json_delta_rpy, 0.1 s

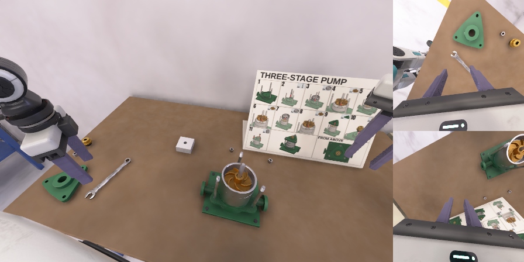R 482 -240 204, 0 0 -100, 42 91 0, 34. L 271 406 114, 5 -4 -100, 68 73 0, 71. Base. Head 21 43. Camera 148 30 481, 69 26 -68, 36 -93 0

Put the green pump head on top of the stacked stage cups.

{"left": {"position": {"x": -6.5, "y": 22.1, "z": -5.8}, "rotation": {"roll": 0.1, "pitch": 0.3, "yaw": -1.6}, "grip": 0.59}}
